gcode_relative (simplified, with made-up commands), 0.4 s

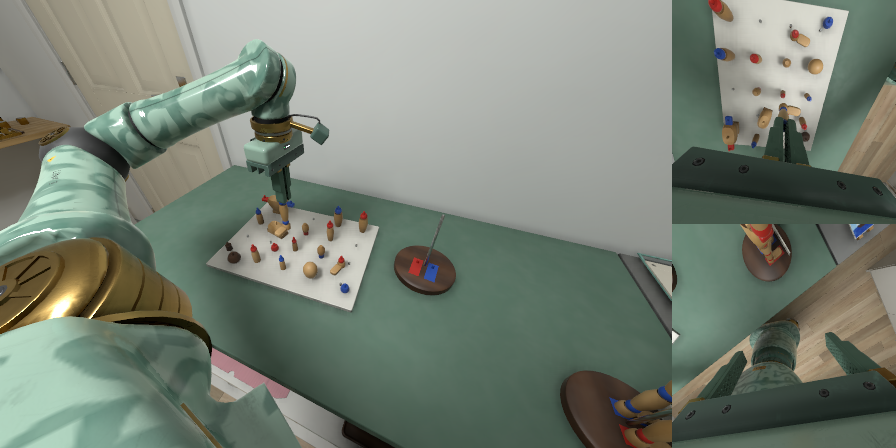R 379 -161 263, 0 0 -100, 0 -100 0, 110. L 393 444 172, -1 0 -100, -93 -38 1, 5. Base. Head 48 40. Camera 197 63 442, 51 57 -64, 74 -67 0

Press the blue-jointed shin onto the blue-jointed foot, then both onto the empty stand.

T2 G91 G1 X47.6 Y-93.4 Z-5.2 A0.0 B0.0 C0.0 S0.0
